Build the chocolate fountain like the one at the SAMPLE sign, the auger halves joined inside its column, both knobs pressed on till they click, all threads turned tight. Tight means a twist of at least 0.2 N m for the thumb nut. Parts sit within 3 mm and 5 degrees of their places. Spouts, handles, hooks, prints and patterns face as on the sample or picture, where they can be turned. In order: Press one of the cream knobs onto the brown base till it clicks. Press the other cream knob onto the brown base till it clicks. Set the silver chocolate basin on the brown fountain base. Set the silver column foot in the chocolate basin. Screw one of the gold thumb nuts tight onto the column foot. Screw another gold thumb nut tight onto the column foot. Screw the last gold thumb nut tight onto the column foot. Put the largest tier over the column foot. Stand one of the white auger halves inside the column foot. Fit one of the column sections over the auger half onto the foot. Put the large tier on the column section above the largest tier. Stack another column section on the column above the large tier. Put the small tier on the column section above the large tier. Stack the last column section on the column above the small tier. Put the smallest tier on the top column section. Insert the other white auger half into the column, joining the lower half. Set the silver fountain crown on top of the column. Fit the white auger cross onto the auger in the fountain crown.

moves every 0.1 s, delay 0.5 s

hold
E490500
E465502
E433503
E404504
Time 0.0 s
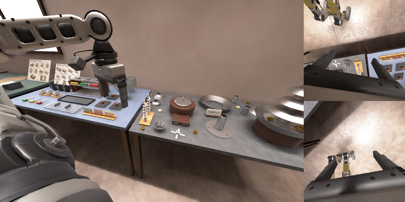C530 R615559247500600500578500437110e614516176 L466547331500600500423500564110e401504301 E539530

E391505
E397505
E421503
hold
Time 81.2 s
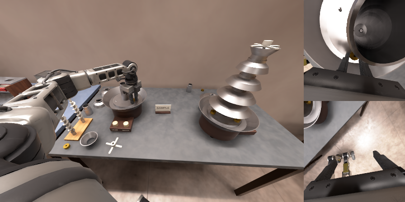C538 R611556264500600500586500448110e620513193 L471600378500600499555501584030e421544326 E531538

L517500491
L508500501
L494500512
L483501514
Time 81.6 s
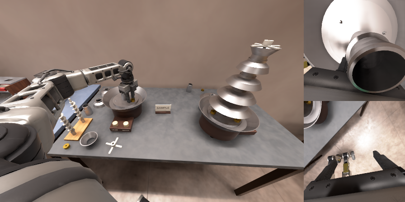C538 R611556264500600500586500449110e620513193 L467600378500600501554499584031e418543325 E531538

L483500507
L491500496
L506500488
L517500485
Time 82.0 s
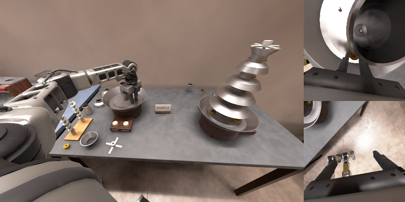C538 R611556264500600500586500448110e620513193 L471600378500600499555501584030e421544326 E531538

L517500490
L508500502
L494500512
L483500514
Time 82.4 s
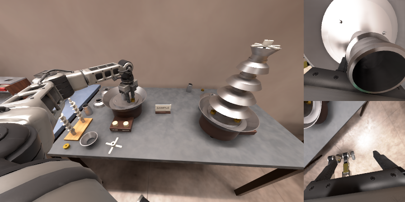C538 R611556264500600500586500448110e620513193 L467600379500600501554499584031e418543325 E531538

L483500507
L491500496
L506500488
L518499485
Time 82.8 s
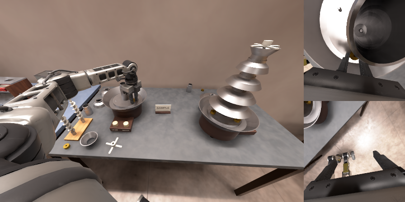C538 R611556264500600500586500448110e620513193 L470600378500600499555501584030e421544326 E531538

L517499490
L508500501
L494500512
L483501514
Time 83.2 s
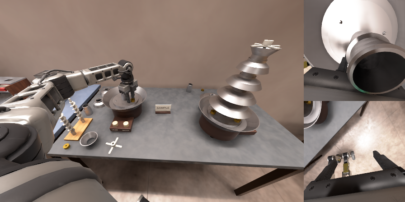C538 R611556264500600500586500449110e620513193 L467600379500600501554499584031e418544324 E531538

L483500507
L489500497
L496500494
L498500496
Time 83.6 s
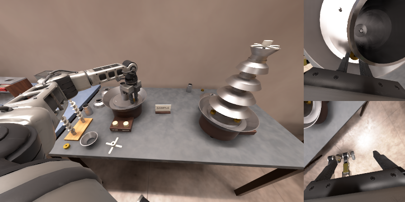C538 R611556264500600500586500448110e620513193 L471600378500600499555501584030e421544326 E531538

hold
hold
L510500490
L519500484e504497503
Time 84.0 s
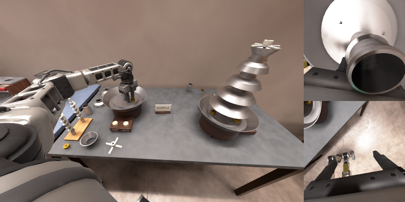C538 R611556264500600500586500448110e620513193 L466600380500600501554499584030e418544324 E531538

L519500489e508497505
L508500501e510501505
L494500511
L483501514
L483500507
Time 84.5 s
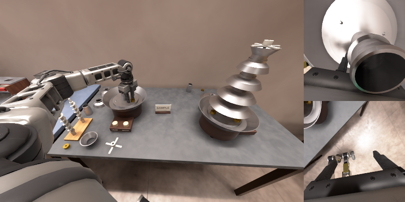C538 R611556264500600500586500448110e620513193 L469600378501600501554498584031e419543325 E531538

L491500497
L506500488
L517500485
L517500490499501501500
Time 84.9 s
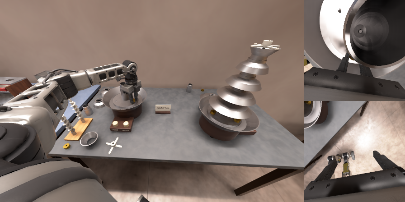C538 R611556264500600500586500449110e620513193 L469600379500600499555501584030e420544326 E531538

L509500501
L494500512
L482500514
L483500508
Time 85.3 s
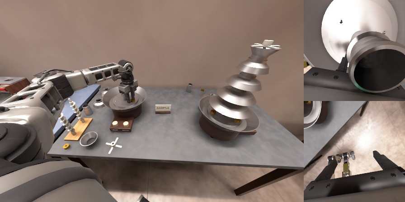C538 R611556264500600500586500448110e620513193 L470600377500600501554499584031e419543325 E531538

L491500496
L506500487
L517500484
L517500490
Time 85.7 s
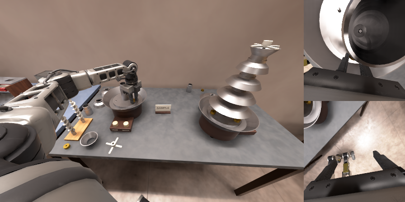C538 R611556264500600500586500448110e620513193 L469600379499600499555501584030e420544326 E531538

L508500502
L494500511
L483500514
L483500507
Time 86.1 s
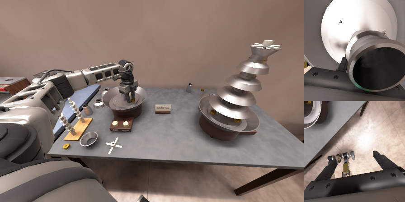C538 R611556264500600500586500448110e620513193 L469600378500600501554499584030e419544325 E531538

L491500497
L506500488
L517500485
L517500490
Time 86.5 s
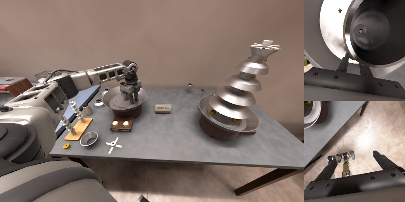C538 R611556264500600500586500449110e620513193 L469600379499600500555501584030e421544326 E531538

L508500502
L494500512
L483500514
L484499507
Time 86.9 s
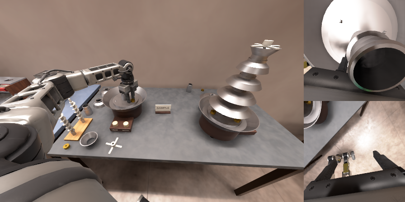C538 R611556264500600500586500448110e620513193 L469600378500600501554499584030e419544325 E531538

L490500497
L500501491
L507500491
L508500493
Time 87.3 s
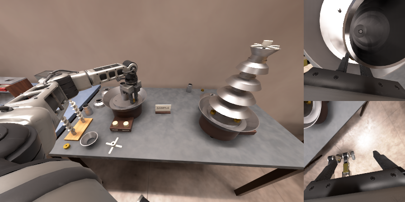C538 R611556264500600500586500448110e620513193 L469600379499600500555501584030e421544326 E531538

L505500498499498500500
L502501500499483500500
L501500500499467500500
L500500500500460500500
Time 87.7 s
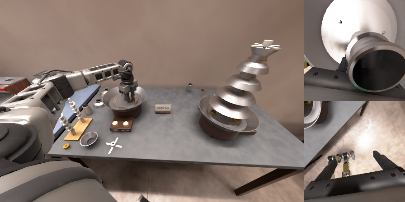C538 R611556264500600500586500448110e620513193 L467600379500600501554499584030e418544325 E531538

L500500500500461500500e499496500
L500500500500476500500
L500500501500492500500
hold
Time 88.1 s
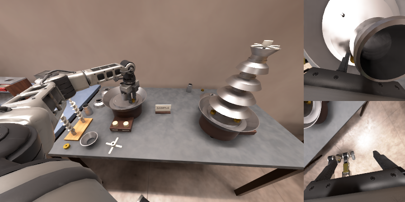C538 R611556264500600500586500448110e620513193 L469600378500600500531500595029e420544326 E531538

L500500500500500500471
hold
hold
hold
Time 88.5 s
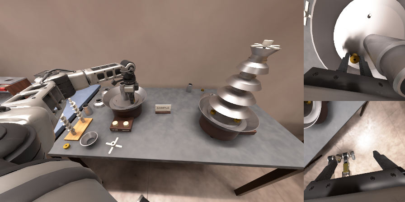C538 R611556264500600500586500448110e620513193 L469600378500600500495500600029e419543326 E531538

hold
hold
L500500500500518500500
L500500500500535500500
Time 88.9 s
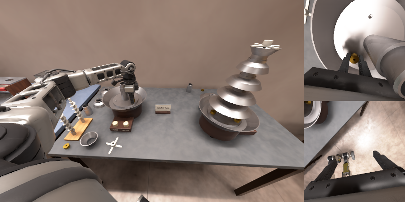C538 R611556264500600500586500448110e620513193 L469600378500600500494500600025e419543326 E531538

L500500500500540500500
L500500499500538500500
L500500499500524500500
hold
L500500499500501500500
hold
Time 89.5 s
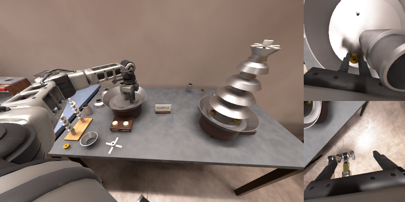C538 R611556264500600500586500449110e620513193 L469600379500600500542500591025e420543326 E531538

L500500499500503500500
L500500499500517500500
L500500499500532500500
L499500499500539500500
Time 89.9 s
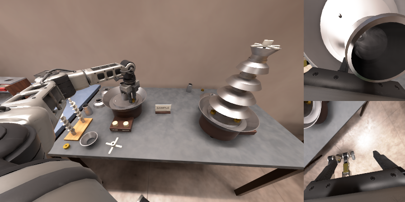C538 R611556264500600500586500449110e620513193 L469600379500600500554500584025e420543326 E531538

L499499499500538500500
L499499499500524500500
hold
hold
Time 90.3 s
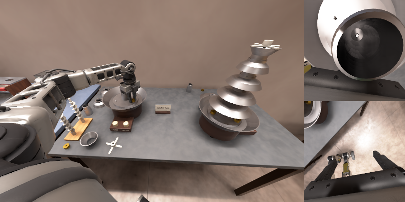C538 R611556264500600500586500448110e620513193 L469600379500600500579500561025e420543326 E531538

hold
L499499499500500500510
L499499499500500500505
hold
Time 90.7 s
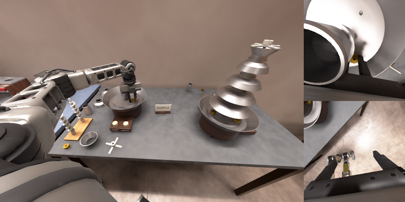C538 R611556264500600500586500448110e620513193 L469600378500600500593500536024e419543326 E531538

L500500500500499500500
L500500501500490500500
L500500500500474500500
L500500500500463500500
L500500500500459500500
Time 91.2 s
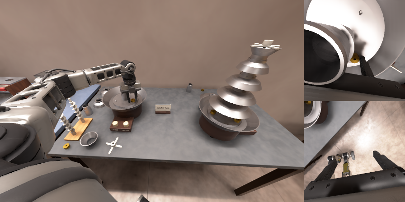C538 R611556264500600500586500448110e620513193 L469600378500600500594500535029e419543326 E531538

L499500500500459500500
L500500500500459500500
L500500500500459500500
L500501500500459500500
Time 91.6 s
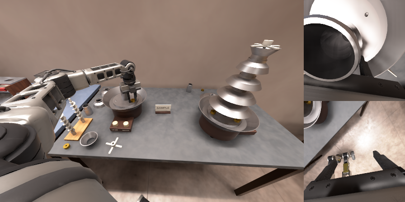C538 R611556264500600500586500449110e620513193 L469600378500600500581500559029e419543326 E531538

L500501500500468500500
L500500500499485500500
hold
hold
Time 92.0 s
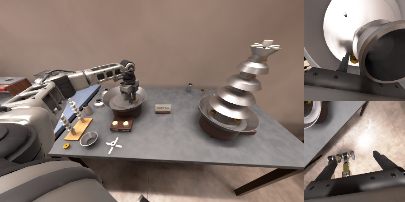C538 R611556264500600500586500448110e620513193 L469600378500600501531499595029e419544325 E531538

L501500500501501500471
hold
L500500500500500500500
hold
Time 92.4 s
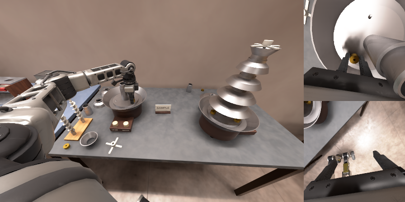C538 R611556264500600500586500448110e620513193 L469600378500600500494500600029e420545326 E531538

hold
hold
L500500500500517500500
L500500500500535500500e499495500
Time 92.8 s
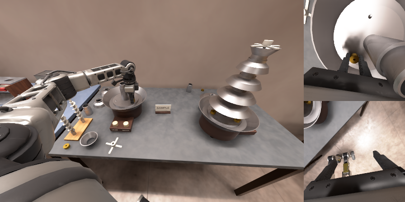C538 R611556264500600500586500448110e620513193 L469600378500600500495500600026e420545326 E531538

L500500500500541500500
L500500499500538500500
L500500499500524500500
hold
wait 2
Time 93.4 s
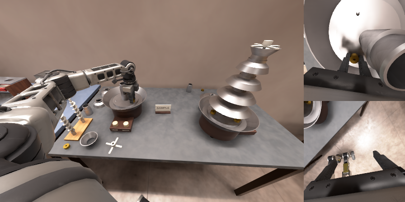C538 R611556264500600500586500449110e620513193 L469600379500600500535500593026e420543326 E531538

L500500499500518500500
L500500499500536500500
L500500499500542500500
L499500499500539500500
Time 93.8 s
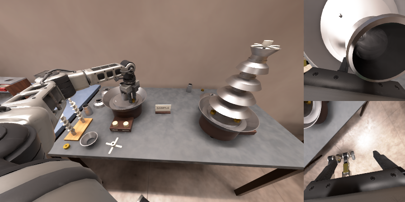C538 R611556264500600500586500449110e620513193 L469600379500600500554500584026e420543326 E531538

L499500499500523501500
L499500500500508501500
hold
hold
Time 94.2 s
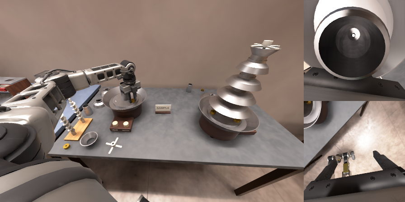C538 R611556264500600500586500448110e620513193 L469600378500600500584500555025e420543326 E531538

L499500499500502500510
L499500499500501500505
L499500500
hold
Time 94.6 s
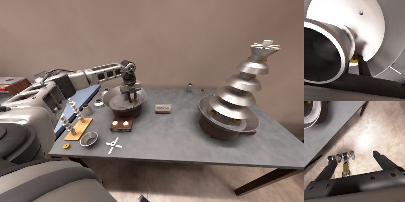C538 R611556264500600500586500448110e620513193 L469600378500600500593500537024e420543326 E531538

L500500500500498500500
L500500500500483500500
L500500500500468500500
L500500500500461500500
L499500500500462500500
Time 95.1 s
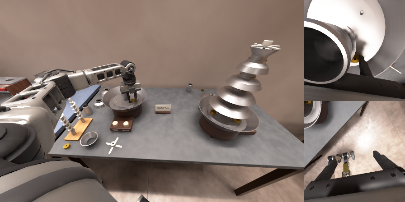C538 R611556264500600500586500448110e620513193 L469600378500600500593500537029e419543326 E531538

L498500498500477500500
L498500495500492500500
L502500492
L508500490
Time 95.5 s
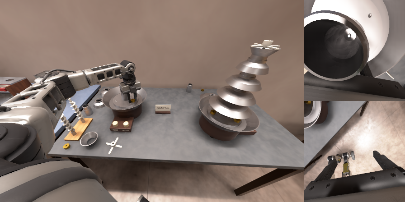C538 R611556264500600500586500448110e620513193 L469600378500600500576500565029e419544326 E531538

L510500494
L506500502
L494500511
L483500514
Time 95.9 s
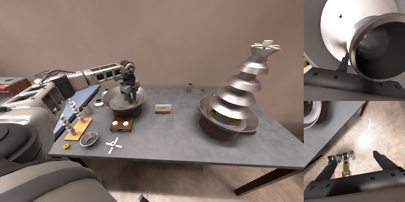C538 R611557264500600500586500449110e620513193 L469600378500600502554499584030e418544325 E531538

L481500508
L490500497
L506500488
L518499485
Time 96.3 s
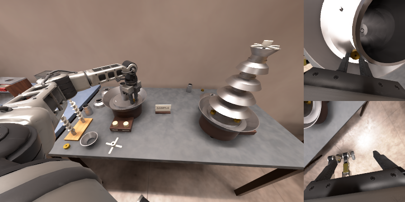C538 R611556264500600500586500448110e620513193 L471600378500600500555500584030e421544326 E531538

L520500489
L511500499
L495500511499501500500
L482500514
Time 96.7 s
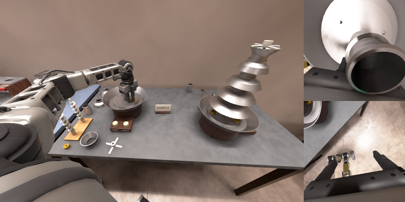C538 R611556264500600500586500449110e620513193 L467600379500600502554499584031e418544324 E531538

L480500509
L489500498
L507500488
L518500484e501497501
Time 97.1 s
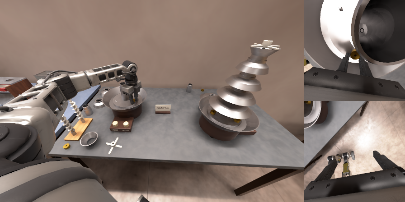C538 R611557264500600500586500448110e620513193 L471600378500600499555501584030e421545327 E531538

L518500489
L510500500
L494500511
L483500514
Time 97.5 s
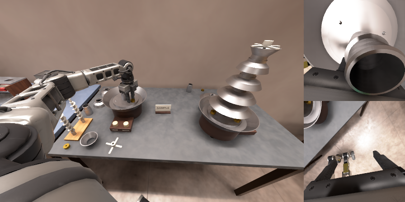C538 R611556264500600500586500448110e620513193 L466600379500600501554499584030e418544325 E531538

L482500509
L489500498
L500500491
L507499491
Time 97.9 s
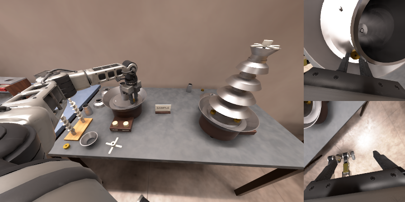C538 R611556264500600500586500448110e620513193 L472600378500600500555500584030e421543326 E531538

L509500493
L507500496499498500500
L502500499499483500500
L501500500499467500500
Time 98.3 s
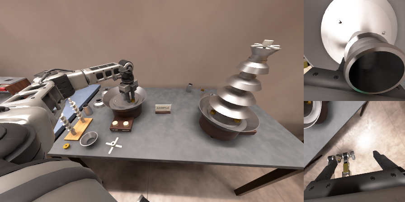C538 R611556264500600500586500449110e620513193 L466600379500600501554499584030e418543325 E531538

L500500500499460500500
L500500500500462500500
L500500500500477500500
L500500500500492500500
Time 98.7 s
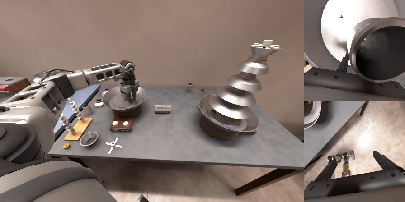C538 R611556264500600500586500448110e620513193 L469600378500600501545499590029e419543325 E531538

hold
L500500500500500500471
hold
hold
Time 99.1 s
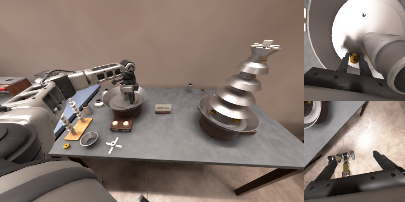C538 R611556264500600500586500448110e620513193 L469600378500600500497500600029e419544326 E531538

hold
hold
hold
L500500500500518500500
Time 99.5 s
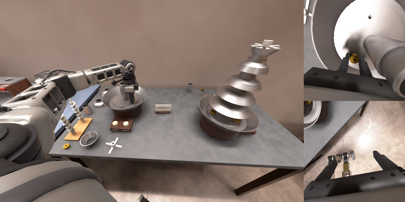C538 R611556264500600500586500448110e620513193 L469600378500600500494500600026e419544326 E531538

L500500500500535500500
L500500500500542500500
L501500499500539500500
L500500499500523500500
L500500499500509500500
hold
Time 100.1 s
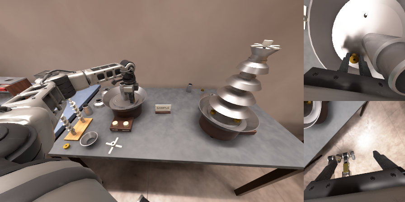C538 R611556264500600500586500448110e620513193 L469600379500600500520500598026e419544325 E531538

hold
L500500499500519501500
L500500499500536501500
L500500498499542500500
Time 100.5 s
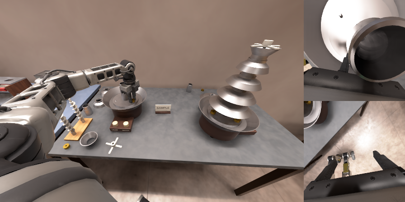C538 R611556264500600500586500448110e620513193 L469600379500600501553499585024e419544325 E531538

L500500498499540500500
L499500498500527500500
hold
hold
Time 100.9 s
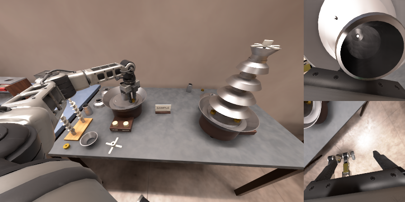C538 R611556264500600500586500448110e620513193 L469600379500600501573500569024e420544326 E531538

hold
L499500500500501501514
hold
hold
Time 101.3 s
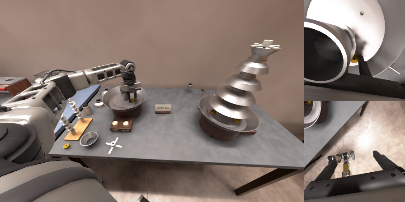C538 R611556264500600500586500449110e620513193 L469600378501600500593499537026e419544326 E531538

L499500500500501500500
hold
hold
hold
L500489500
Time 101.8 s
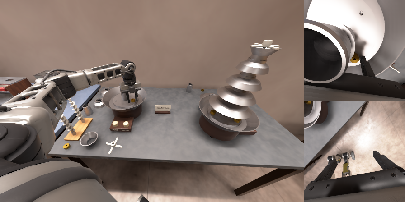C538 R611556264500600500586500448110e620513193 L469600378500600500593500537040e420544326 E531538

L500476499
L499467498501500500500
L495464496502499501515e493484498
L486461491504499502500e484485492
